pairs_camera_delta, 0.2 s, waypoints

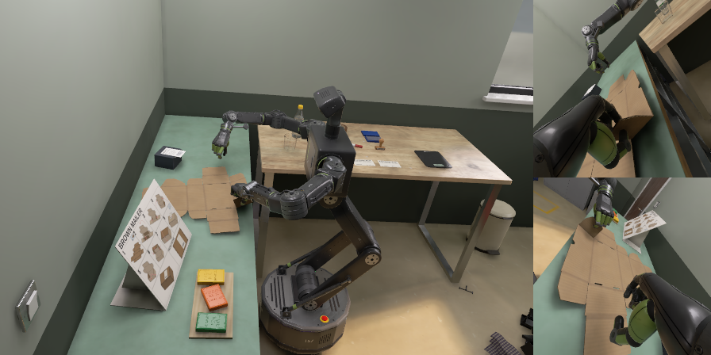R -236 -104 2178, -14 91 40, -26 36 -90, 21, tips 16 21 106, 17 72 108, 6 43 74, -10 40 66, -21 39 60. L -125 110 1928, -26 69 68, 25 73 -64, 0, tips 19 -36 106, 20 -50 107, 7 -45 62, -10 -43 56, -22 -42 50. Base. Camera 1130, 9 -86 -50

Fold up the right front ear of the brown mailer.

R: position x=+29 y=+21 z=-11 rotation rx=+1.1 ry=+0.7 rz=-0.2 grip=+1 thumb thumb_x=+0 thumb_y=+0 thumb_z=+1 index index_x=+0 index_y=+0 index_z=+0 middle middle_x=+0 middle_y=+0 middle_z=+0 ring ring_x=+0 ring_y=+0 ring_z=+0 little little_x=-1 little_y=+0 little_z=+0 | L: position x=-20 y=+16 z=-31 rotation rx=+0.0 ry=+2.6 rz=+1.5 thumb thumb_x=+0 thumb_y=-17 thumb_z=-11 index index_x=+3 index_y=+13 index_z=-10 middle middle_x=+0 middle_y=+0 middle_z=+0 ring ring_x=+0 ring_y=+0 ring_z=+0 little little_x=+1 little_y=+1 little_z=+1 | base forward=+0 left=+0 turn_left=+0.0
